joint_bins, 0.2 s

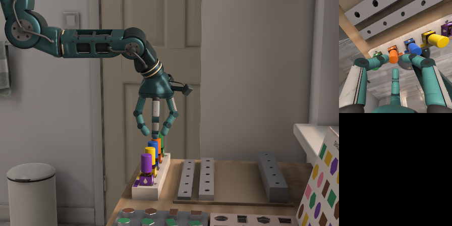R joints 28 6 84 22 -58 143, 435 -154 115, -3 0 -100, -100 -4 3, 36, tips 0 -26 152, 23 13 152, -23 13 153. Torso joints 844. Base. Camera -172 -1321 422, 48 86 -19, 87 -49 0

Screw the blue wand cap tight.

149 138 119 166 80 39 61 128 128 128 128 128 128 128 128 128 128 128 128 128
